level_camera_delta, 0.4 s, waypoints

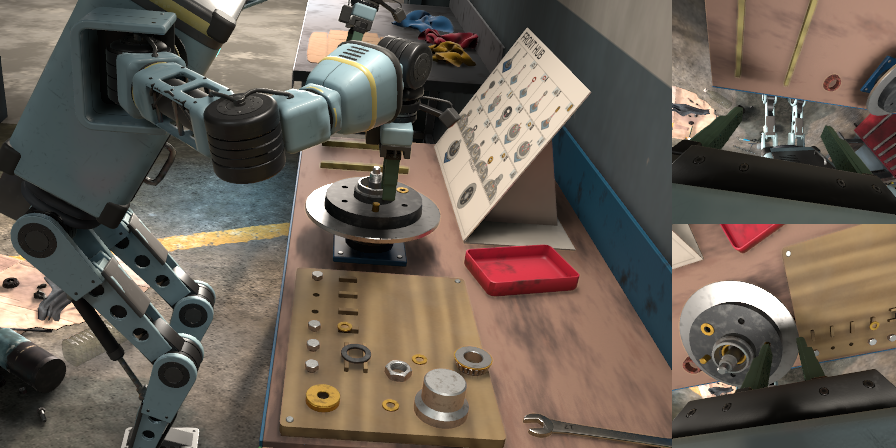R 123 507 1165, 0 100 1, -2 1 -100, 35. L 57 444 1700, -24 93 -28, 6 -27 -96, 110. Base. Camera 654, 3 45 89, 100 -7 0

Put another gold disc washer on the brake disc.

R462557370499506500500 L500500500 B500500500
